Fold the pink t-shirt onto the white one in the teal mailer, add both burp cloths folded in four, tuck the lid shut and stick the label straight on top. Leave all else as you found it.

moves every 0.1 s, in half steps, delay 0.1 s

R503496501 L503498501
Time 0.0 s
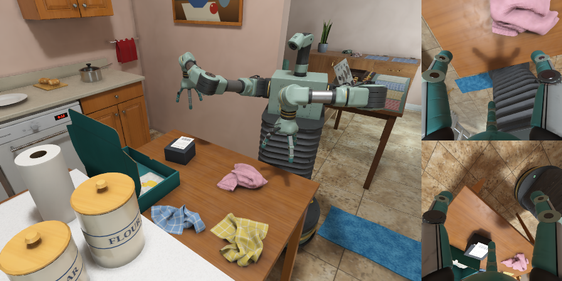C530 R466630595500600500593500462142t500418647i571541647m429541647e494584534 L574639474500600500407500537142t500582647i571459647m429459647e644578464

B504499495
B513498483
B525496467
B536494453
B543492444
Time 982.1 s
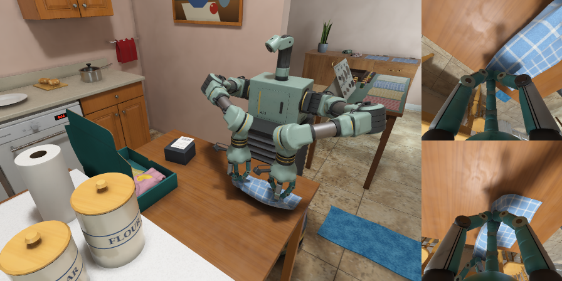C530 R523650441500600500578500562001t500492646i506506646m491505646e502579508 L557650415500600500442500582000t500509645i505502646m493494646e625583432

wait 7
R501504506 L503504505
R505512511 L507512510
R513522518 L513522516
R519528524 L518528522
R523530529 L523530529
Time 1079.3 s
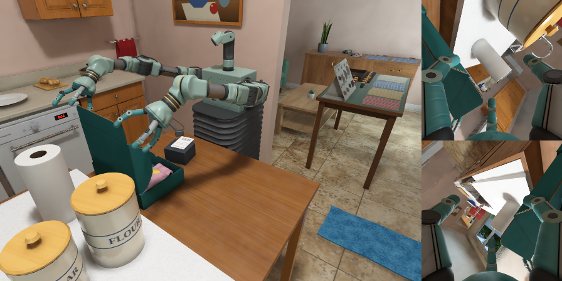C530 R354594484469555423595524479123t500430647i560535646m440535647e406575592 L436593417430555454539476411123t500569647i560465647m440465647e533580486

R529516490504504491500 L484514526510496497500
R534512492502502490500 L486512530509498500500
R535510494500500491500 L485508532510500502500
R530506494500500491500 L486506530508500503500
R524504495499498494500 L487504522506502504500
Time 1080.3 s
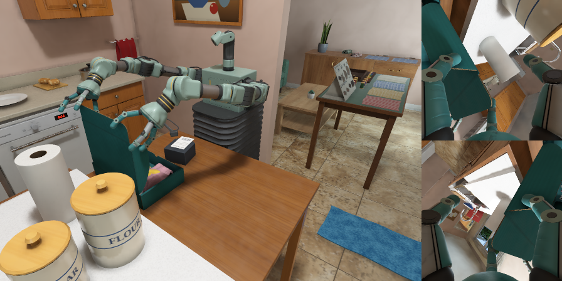C530 R361597481473559424596516478122t500430647i560532647m440535647e408575588 L432597423430559459540484410122t500569647i561468647m440465647e529581487

Ri501506500 Li499494500
Ri500507499
hold
Li499495500
Ri500506499 Li498495499
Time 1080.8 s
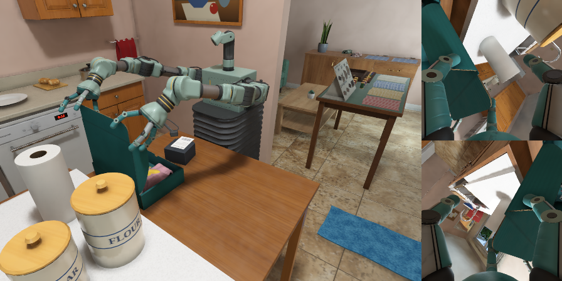C530 R361597480473559424596516478123t500430647i560534647m440535647e408575588 L432597423430559459540484410123t500569647i561466647m440465647e529581487

hold
Li498495499
hold
Ri500506500
Li498495500
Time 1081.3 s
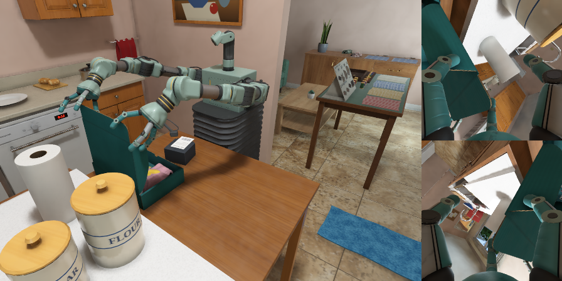C530 R361597480473559424596516478123t500430647i560535647m440535647e408575588 L432597423430559459540484410123t500569647i560465646m440465647e529581487

R509498504495496503500t500509500i492497500m507496500 L502498508496502506500t500492500i491504501m507504500
R515500508485490510500t500512500i490495500m510494500 L504498516488510513500t500488500i488507501m510506500
R520500513477484516500i490495500m510494500 L508500521480516519500m510506500
R521498516472480521500t500506500i490496500m499501500 L511500526475520521500t500494500i495501500m499499500
R523500515471478523500t500504500i495499500 L511500526473520522500t500497500i494500500
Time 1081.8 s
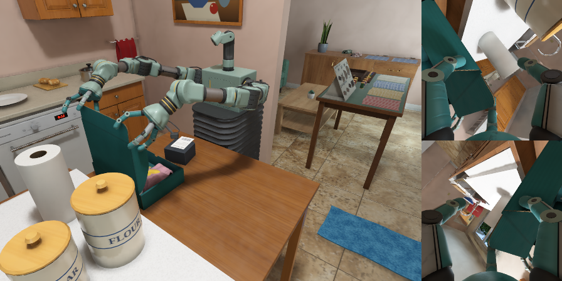C530 R363597481474552418596520482104t500442647i554529647m447529646e405576594 L432597425425551459536480409103t500558647i553473647m446471646e535583484

R523502515472480525500t500504500i494499500 L509504527471520521500t500496500i494500500
R524504513476480528500t500496500i494500500m505498500 L506504526467520519500t500501500
R524506513479480530500t500507500i480492499m521489499 L504506527465522515500t500499500
R522508509484482526500t500521498i464484494m537481495 L504506525470518511500t500499500
R515508504489488519500t500533494i453479486m547477487
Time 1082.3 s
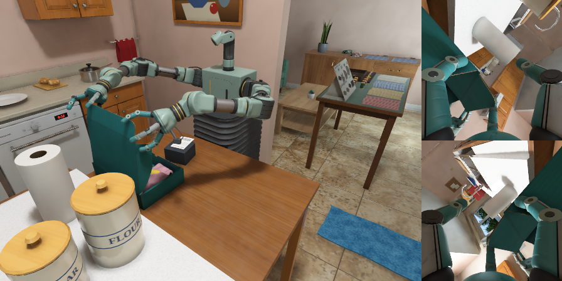C530 R367597484478533408593536491091t500447647i548520646m450524646e397580606 L434597429414533461527464411103t500556647i552476646m442471647e548592479

Rt500494500i508509501m498505500 Lt500503500m503498500
Ri526520505m480516503 L496500504496502502500t500495500i486503500m513506501
Ri537527506m470523505 Lt500482498i472512496m528516499
Ri524520499m480516500 Lt500468494i459520488m542524492
Ri515514497m495505500 Lt500473493i469515489m536520489
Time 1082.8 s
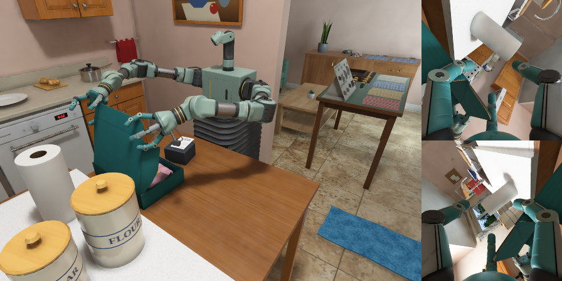C530 R368598484481529406591541494095t500447647i550527647m451529647e395583608 L433598431412529462524459412068t500544646i533483645m460478647e550594478

Ri508509497m504497500 Lt500516502i523484504m485490501
Ri502505498 Li541475508m468480505
Ri497501500m505496500 Li544473505m462477503
Ri494498501 Li529481497m487493500
Ri492496501 Li516488496m501501500
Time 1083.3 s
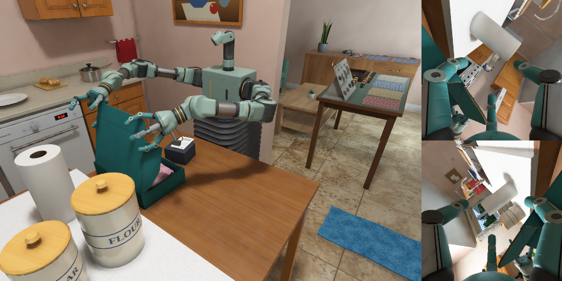C530 R368598484480529406591542494103t500446647i559536645m452528647e395583608 L433598431412529462524459412099t500553647i553471647m448470647e550594478

R504496504i492496501m501499500 Li507493497
Ri492496501 Li500497499
Ri493496501 Li495500501m502501500
Ri494496501 Li492502501
Ri495497501 Li489504502m502501500
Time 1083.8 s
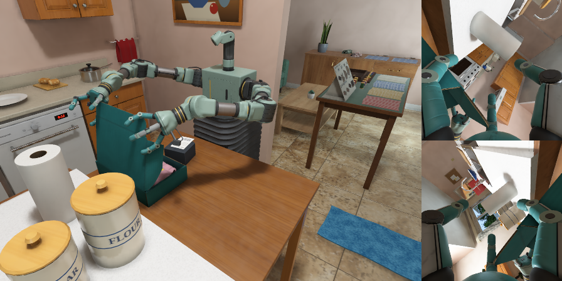C530 R368598484480529406591541494094t500446647i548529646m453527647e395583609 L433598431412529462524459412104t500554647i561465645m452472647e550594478

Ri496498500m501500500 Li488505501
Li489504501
Ri501500500 Li491504501
Li493503501
Ri502500500 Li495502500m501500499
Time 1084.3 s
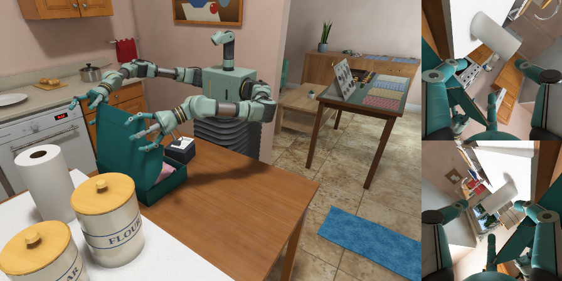C530 R368598484480529406591541494091t500446647i545527647m453527647e395583609 L433598431412529462524459412093t500554647i547472646m453473647e550594478

hold
Ri501500500 Li498501500
Rm501501500
Li500500501
L504496503
L507492501504500500500i501500500m500499501
R504498504500500500500 L513484500508502498500i502500500
L521474498513504496500m499500501
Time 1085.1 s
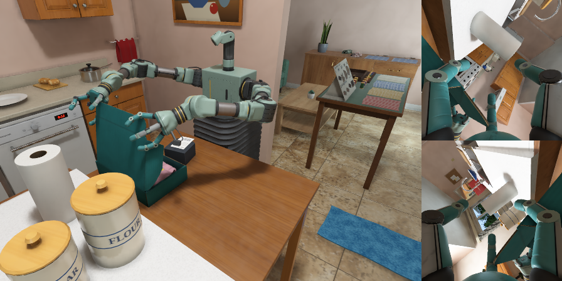C530 R368598484480529406591541493092t500446647i546527647m453527647e395583608 L434598431412529463524460412090t500554647i544474647m454473646e550594478

L525470501518506496500
L523472502516506496500
R504498503 L519476502514506497500
hold
hold
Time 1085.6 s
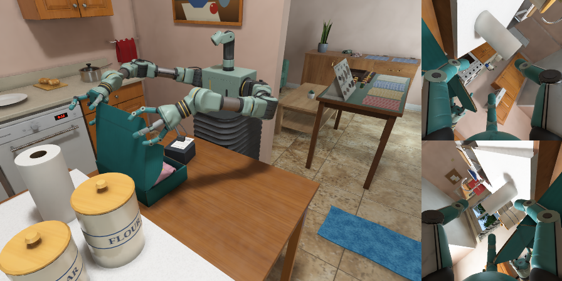C530 R368598484480529406591541494092t500446647i546526647m453527647e395583609 L438593430412535469520469407091t500554647i546474647m453473647e551591479

hold
hold
L506490504504500498500t500499500i499501500m501500500
L509484504509500496500t500490500i492505500m508505500
L515474508516502492500t500489500i490506500m510506500
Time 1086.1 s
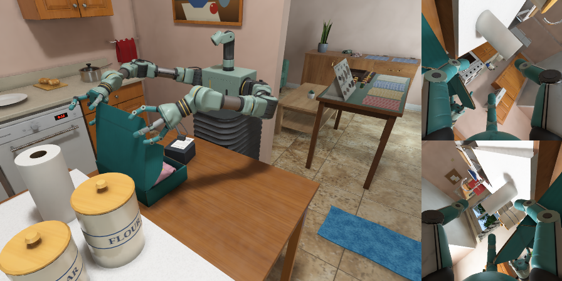C530 R368598484480529406591541494092t500446647i546526647m453527647e395583608 L438592430412536471519471406090t500553647i545474647m453473647e551591479

L517468512522504491500t500489500i490506500m510506500
L517462516526506489500t500488500i489506500m511506500
Ri501501500 L517462521530506489500t500488500i489506500m511506500
L515462526531506487500t500496499i495502499m504502499
L514468529533506486500t500486496i483510494m517510494
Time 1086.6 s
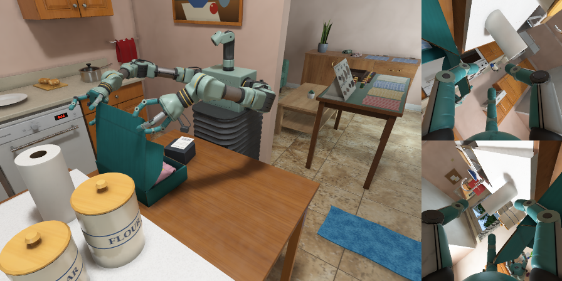C530 R368598484480529406591541494092t500446647i547527647m453527647e395583608 L441587432414547480515486402053t500534647i530483647m469482647e548584481

Rm500500499 L511472535529506486500t500497499i497502499m503502499
L506478539526504485500t500488497i487508495m514508495
L504484543522504487500t500503502i505497503m496498503
L497486544520502486500
Rm500500501 L495492543518502487500t500506502
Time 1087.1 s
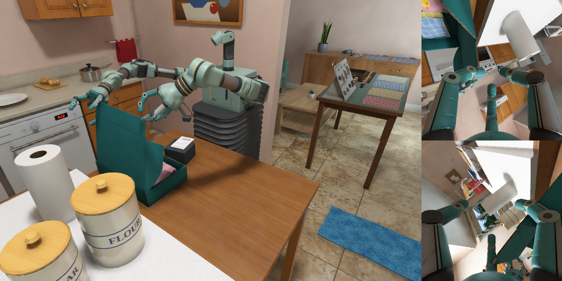C530 R368598484480529406591541494092t500446647i547527647m453527646e395583608 L443582440419558493511504401034t500526645i521488645m478488645e542576484

L490494543516502487500m497498501
Rm500501501 L487504540513502491500
L485510537511502495500
Rm501501500 L486514530507502496500
L489514523505502497500
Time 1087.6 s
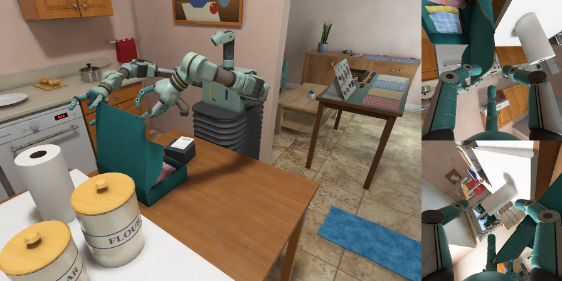C530 R368598484480529406591541494093t500446647i547527647m452527647e395583608 L440583447423564501510513401044t500531646i526485647m474485647e538573487

hold
L498504510
hold
Rm501500500
hold
hold
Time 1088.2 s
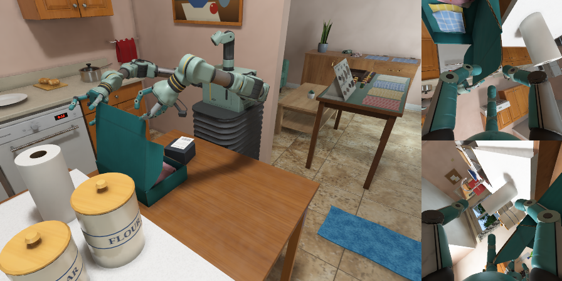C530 R368598484480529406591541494092t500446647i547527647m454527647e395583608 L439585449424564502509515402044t500531646i526485647m473485647e537574487

Rm502500500
hold
L504498503
Rm501501500
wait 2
L501500502
L495502498
L487506497
L480508496
L479512497
Rm500501500 L479514499
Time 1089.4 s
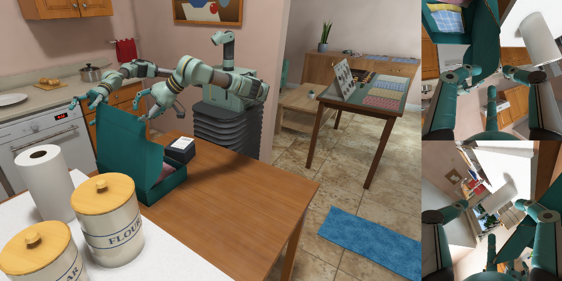C530 R368598484480529406591541494092t500446647i547527647m454527647e395583608 L437586448424564502509515402044t500531646i526485647m473485647e534574487

L479516504
L482518504
L484516508
L489514505
hold
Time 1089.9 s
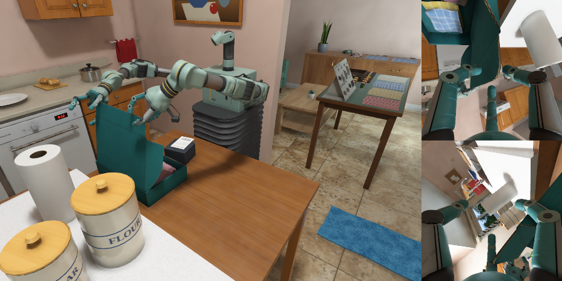C530 R368598484480529406591541494092t500446647i547527647m453527647e395583608 L432589448424565502509515402044t500531646i526485647m473485647e529576489

L500502504
hold
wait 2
Lt500496500i496502500m504502500
Lt500495500i495503500m505503500
Lt500495500i495503500m505503500
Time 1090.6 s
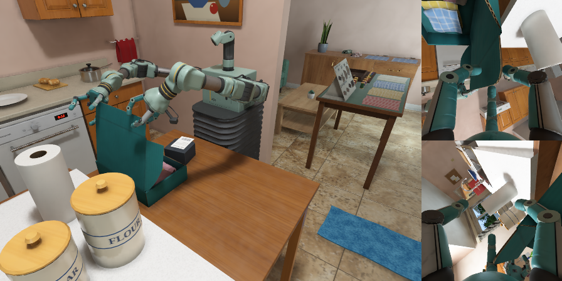C530 R368598484480529406591541494092t500446647i547527647m453527647e395583608 L431591448424564502509515402043t500530646i525485647m474485647e528577489

Lt500495500i495503500m505503500
Lt500495500i495503500m505503500
Lt500495500i495503500m505503500
Lt500495500i495503499m505503499
Lt500495500i495503499m505503499
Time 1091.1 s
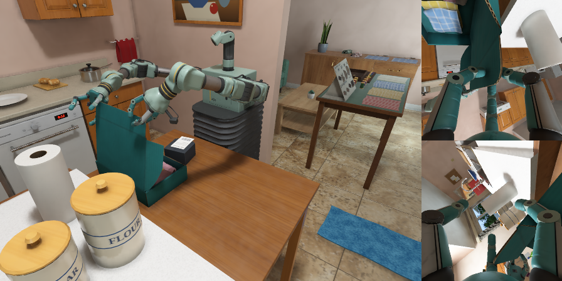C530 R368598484480529406591541494092t500446647i547527647m453527647e395583608 L431591448424564502509515402026t500521646i518490647m482489647e528577489

Lt500495500i495503500m505503500
Lt500495500i499500500
Lt500495500i501500500m504502500
Lt500495500m505503500
Lt500495500m505503500
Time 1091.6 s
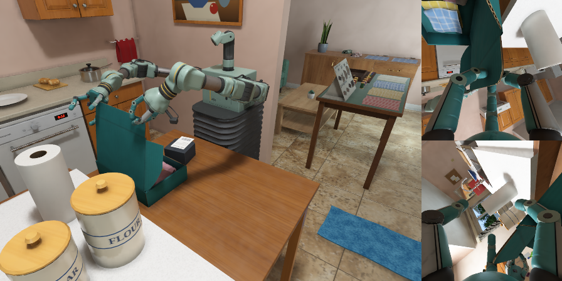C530 R368598484480529406591541494092t500446647i547527647m453527647e396583608 L431591448424564502509515402014t500514647i515491647m488493647e528577489

Lt500495500m505503500
Lt500495500m505503500
Lt500495500m504503500
Lt500497498i494503498m505503497
Ri499500500 Lt500496497i492504497m506504496
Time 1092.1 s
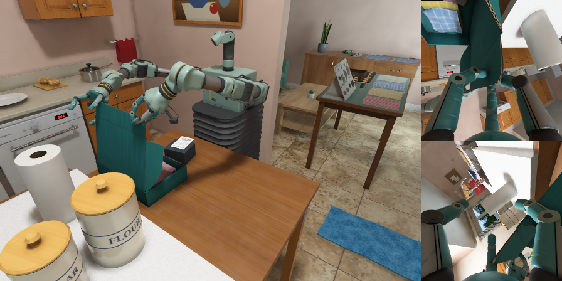C530 R368598484480529406591541494093t500446647i547527647m453527647e395583608 L431590448424564502509515402006t500507647i516491647m494496648e528577489

Lt500496498m506504496
L504498504
hold
Rm501501500 L504498504t500496498
Lt500497498
L504500504
Ri500500499 Lm505503497
L505500506i495503498
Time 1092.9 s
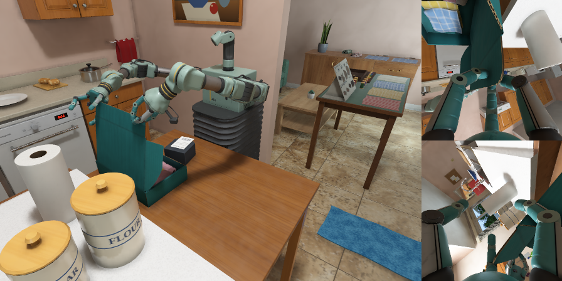C530 R368598484480529406591541494092t500446647i547527647m453527647e395583608 L431591448424564502510515402003t500507647i513493646m494496647e529577489

Lt500497498
hold
Ri501501500
Rm501500500 Lm506502497
Ri501501501 L504500504
Lm505502497
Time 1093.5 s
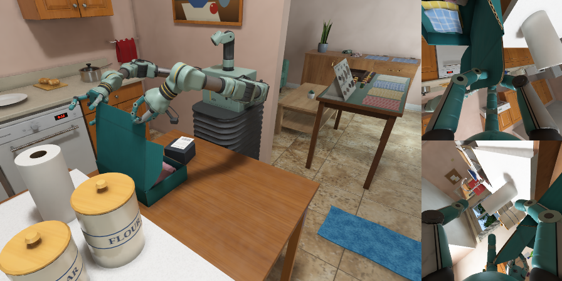C530 R368598484480529406591541494092t500446647i547527646m453527647e395583608 L431591449424564502510515402003t500507646i512493646m493497647e529577488

Ri500500501 Lt500497498
Ri499499500
hold
Lt500498499
hold
R502494504 Lm506501497
R498490505500498500500
R493482508501496502500
